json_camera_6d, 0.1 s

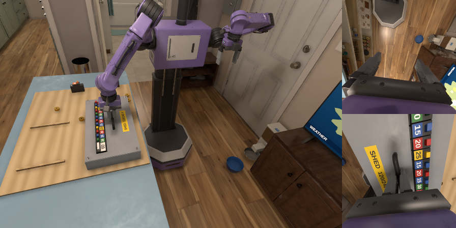R -292 21 914, -10 75 65, -94 14 -30, 11. L 310 -295 1028, -9 75 66, 95 -14 29, 94. Base. Camera 1562, 9 -75 -66
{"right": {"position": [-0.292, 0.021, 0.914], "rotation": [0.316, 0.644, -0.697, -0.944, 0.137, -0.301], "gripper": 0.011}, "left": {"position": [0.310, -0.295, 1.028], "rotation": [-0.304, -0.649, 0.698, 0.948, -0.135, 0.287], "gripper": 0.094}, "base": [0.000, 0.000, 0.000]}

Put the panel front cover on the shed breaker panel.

{"right": {"position": [-0.292, 0.021, 0.914], "rotation": [0.316, 0.644, -0.697, -0.944, 0.137, -0.301], "gripper": 0.040}, "left": {"position": [0.310, -0.295, 1.027], "rotation": [-0.304, -0.649, 0.698, 0.948, -0.136, 0.287], "gripper": 0.094}, "base": [0.000, 0.000, 0.000]}
